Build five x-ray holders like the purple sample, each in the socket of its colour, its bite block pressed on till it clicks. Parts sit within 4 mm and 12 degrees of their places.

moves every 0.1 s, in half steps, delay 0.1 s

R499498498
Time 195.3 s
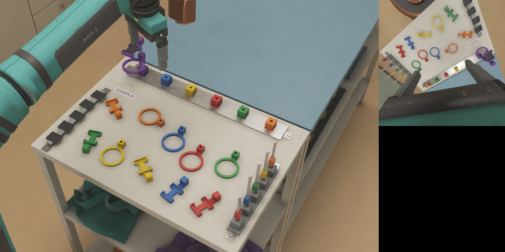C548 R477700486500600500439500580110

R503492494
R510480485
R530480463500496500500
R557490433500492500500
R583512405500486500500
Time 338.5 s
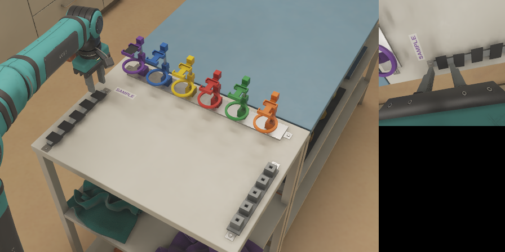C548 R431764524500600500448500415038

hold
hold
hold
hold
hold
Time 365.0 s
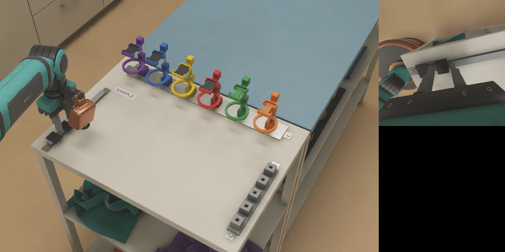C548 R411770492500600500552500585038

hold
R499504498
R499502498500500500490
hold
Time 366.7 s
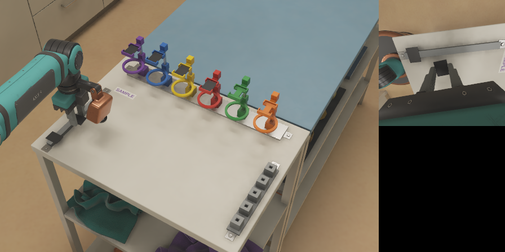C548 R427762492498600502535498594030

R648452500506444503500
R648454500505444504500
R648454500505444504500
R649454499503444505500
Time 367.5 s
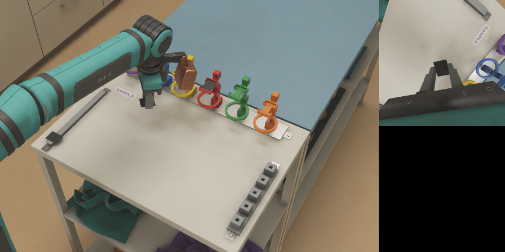C548 R475747493488599503473494596030

R647454498501444506500
R648454497499444507500
R648454496499444507500
R645456495499446507500
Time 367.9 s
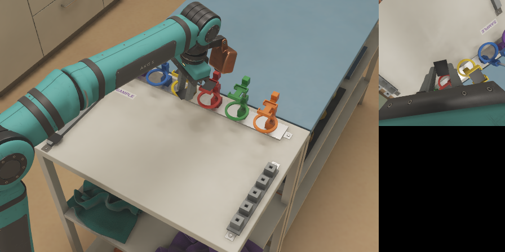C548 R504738493483599499439490579030

R639462496499448507500
R619474497498458505500
R595490499497470504500
R558508498498484501500
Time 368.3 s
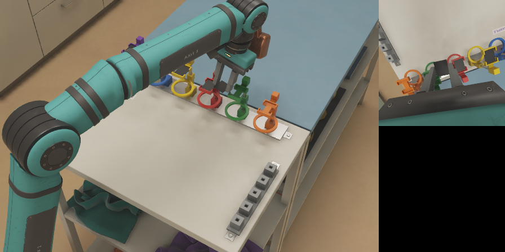C548 R528732492480598493419487557030

R529520498
R506518499
R500510500
hold
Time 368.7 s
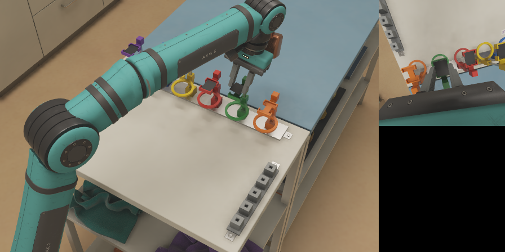C548 R534735492480598492416487554030

hold
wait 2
R497502499
R497506499
R500508500499500498500
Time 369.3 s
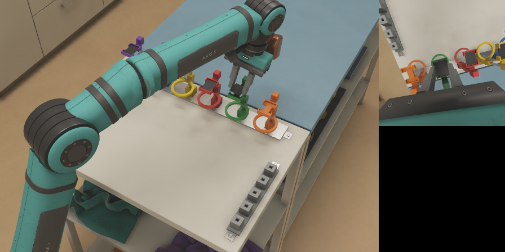C548 R534736492480598492417488554030

R502508499497498495500
R503506501498498488500
R501504502499496478500
R499504503510498472500
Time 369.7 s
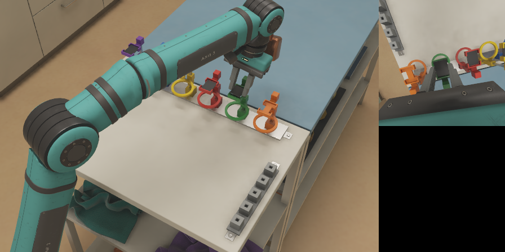C548 R534738493483598490416491553030

R498506501521498471500
R499504498525500475500
hold
hold
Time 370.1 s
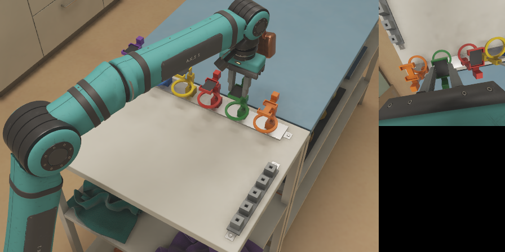C548 R534739493499600499415500552030

R500500500
hold
hold
R499498498502500499508
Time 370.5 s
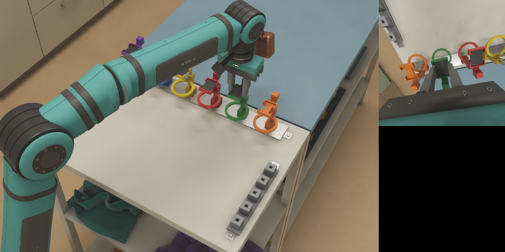C548 R534739493501600502415500552030

hold
hold
hold
R499490498
R497476499
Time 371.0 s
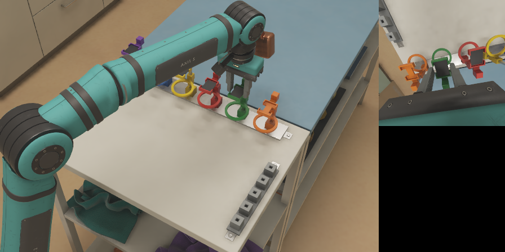C548 R534739493502600503415500552038

R487464498500502500500
R463464495500508500500
R429476490498520501500
R390498489498536501500
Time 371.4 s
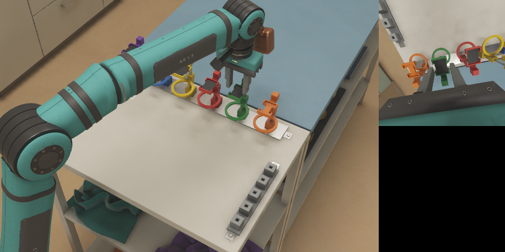C548 R532735493502600503415500553038

R362518488500550500500
R347532485501560502500
R341538483501562502500
R344540484499562503500
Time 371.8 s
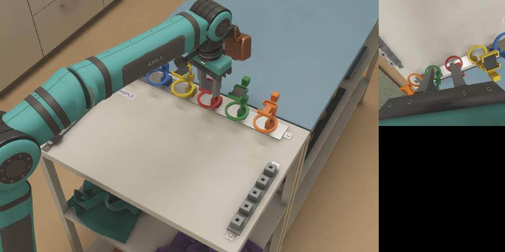C548 R508738491502600502436500577038

R342540485499562503500
R344540484499564503500
R344540484501564502500
R344540484501564502500
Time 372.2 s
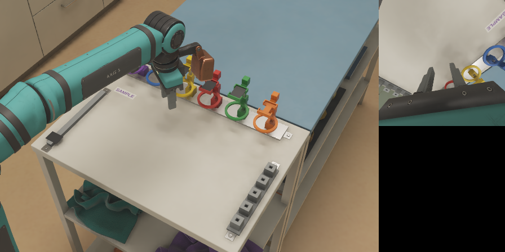C548 R484744488502600501464500593038

R342538485501562502500
R342538485499562503500
R342540485499562503500
R344540484499564503500
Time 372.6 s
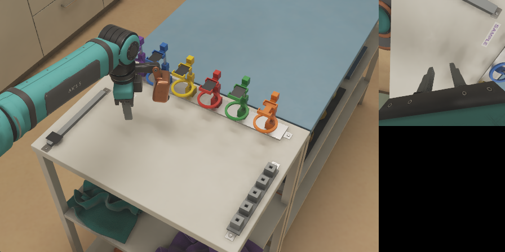C548 R456752486502600500502500600038

R344540484501562502500
R344538484502562504500
R349540486502550504500
R359540487501532502500
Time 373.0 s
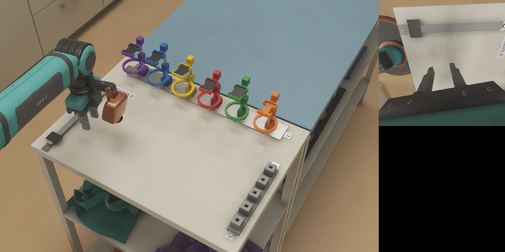C548 R429759483501600500539500592038

R382538491501514502500
R415536494
R450528495
hold
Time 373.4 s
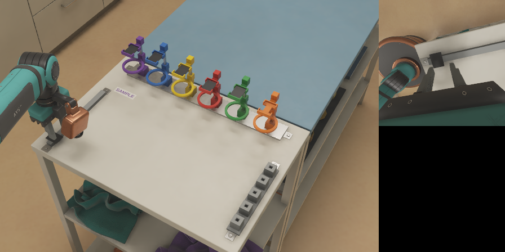C548 R408766481501600500552499585038

R492504498
R497498499
hold
hold
R500504500
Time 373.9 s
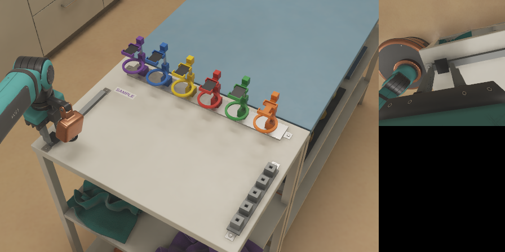C548 R405769481500600500552500585038

R500510500
R499516498
R499516498
hold
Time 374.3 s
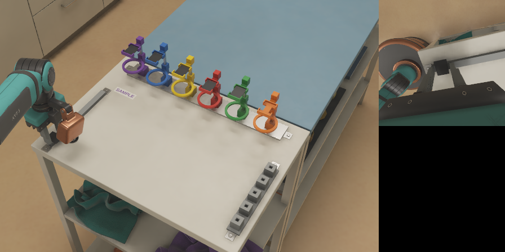C548 R405771481500600500552500585038

hold
R499502498500500500490
hold
hold
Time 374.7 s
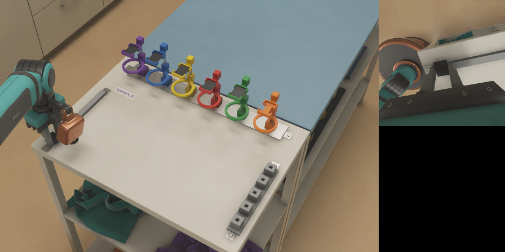C548 R405771481500600500552500585030

hold
R500502500500500500497
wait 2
R506488499
R520472499500496500500
R556450499503484501500
R592438498504472503500
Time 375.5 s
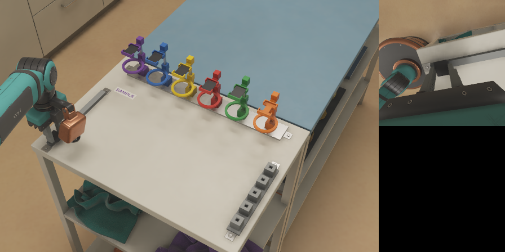C548 R407769481500600500551500586030

R626438498505460502500
R643442500505456502500
R652446500505452502500
R654448499505452504500
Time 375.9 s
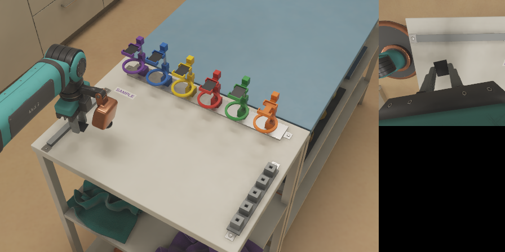C548 R432758482497600503527498596030

R656448498505450504500
R656446498505452504500
R656446498504452503500
R655448496504452503500
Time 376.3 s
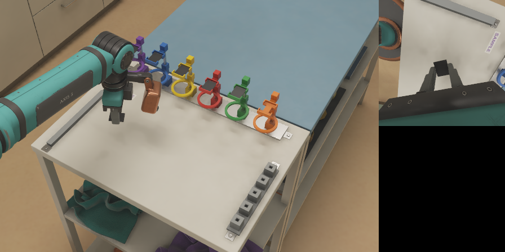C548 R459749482492600504498495600030

R653448497502450504500
R655448496503450505500
R656448498503450505500
R656450498503452505500
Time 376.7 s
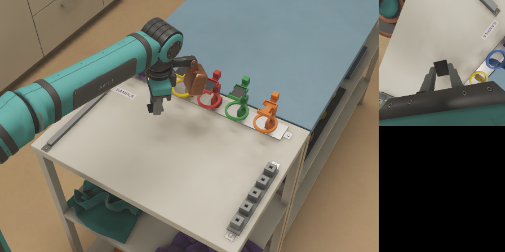C548 R482741482488599504472493596030

R655454496500452504500
R656462495500452504500
R659472496498452505500
R661482495499452507500
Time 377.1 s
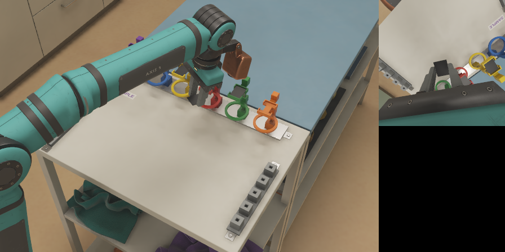C548 R509733481484599500446491583030

R661496495499452507500
R656508495498452505500
R643518496498456505500
R623526497497462504500
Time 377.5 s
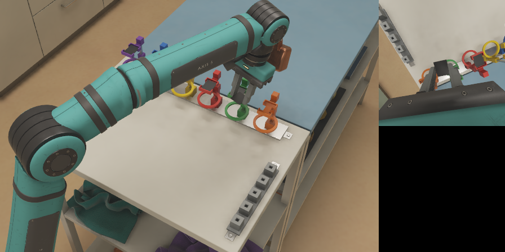C548 R537733481481598495424488564030

R588530498499476503500
R549530499
R518520499
R504510498499500498500
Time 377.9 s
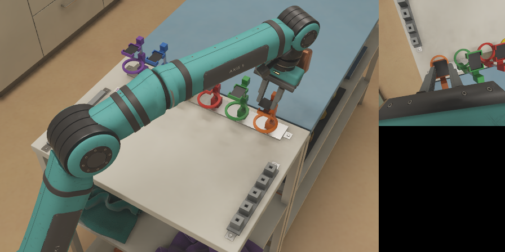C548 R552739481480598492416487553030

hold
hold
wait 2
R498502501502500499500
R501506502504500498500
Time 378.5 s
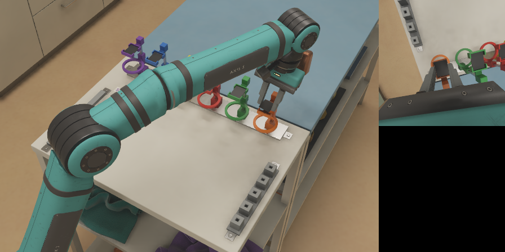C548 R552739480480598491416488553030

R503508501503500496500
R504506500500500496500
R503504501500498487500
R501504502499496478500
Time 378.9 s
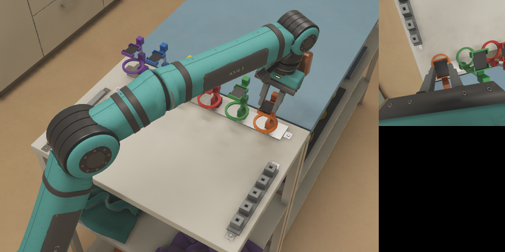C548 R553741481482598492416489553030

R497504504509498470500
R496506502521500471500
R498506501525500475500
hold
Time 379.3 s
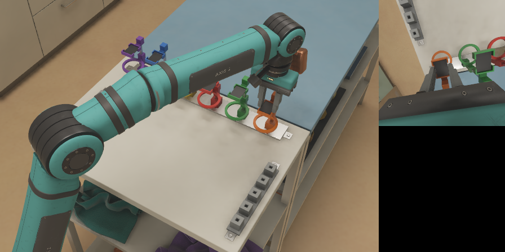C548 R553742481498600498415499552030

hold
hold
hold
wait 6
R497496499498500501508
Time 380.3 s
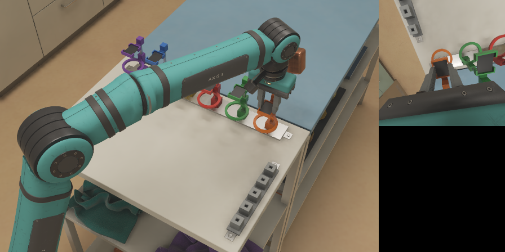C548 R553743481502600504415500552030

hold
hold
hold
R499492498
R499478498
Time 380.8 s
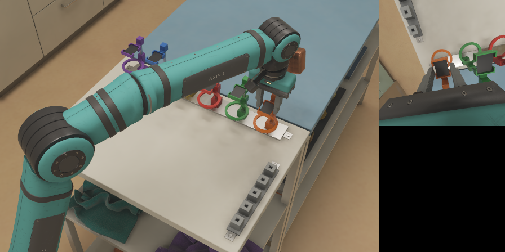C548 R553743481502600503415500552038

R495458496
R491434487
R479422468
R460428438
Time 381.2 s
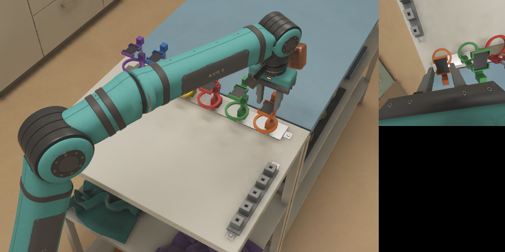C548 R553737481502600503415500552038

R443440410
R433452393
R435462396
R448474416
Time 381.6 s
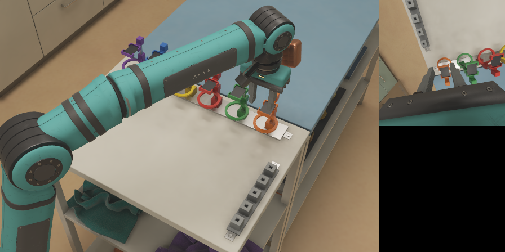C548 R545726468502600503415500552038

R463484445
R480490472
hold
R496496497
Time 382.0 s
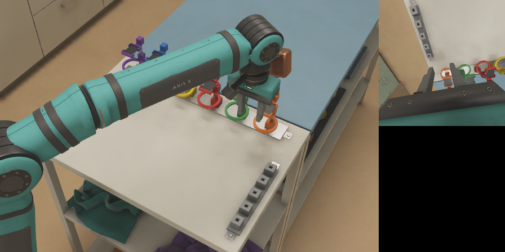C548 R538723456502600503415500552038

hold
hold
hold
hold
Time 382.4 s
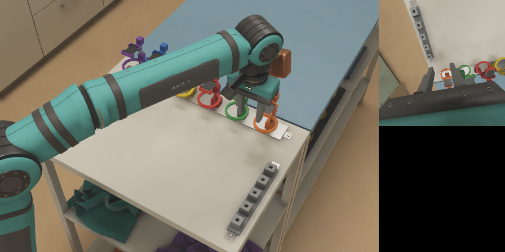C548 R538723456502600503415500552038

hold
hold
hold
hold
